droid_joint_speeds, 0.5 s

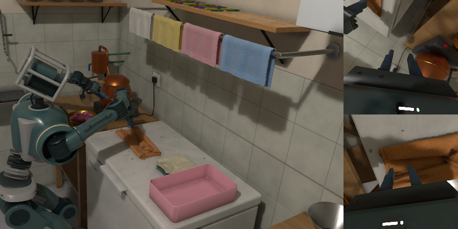R joints 110 -7 -106 62 -79 78 69, 540 89 61, 28 -2 -96, -3 -100 1, 36. L joints 144 79 -122 130 -105 65 -105, 464 300 165, 76 -8 -65, -19 92 -33, 38. Torso joints 261. Base. Camera -292 -1583 927, 51 77 -39, 85 -52 8

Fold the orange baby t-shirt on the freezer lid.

[-0.20, -0.37, -0.01, -0.67, 0.06, 0.10, -0.24, 0.67, 0.00, 0.00, 0.00, 0.00, 0.00, 0.00, 0.00, 0.65, 0.000, 0.000, 0.000, 0.000]
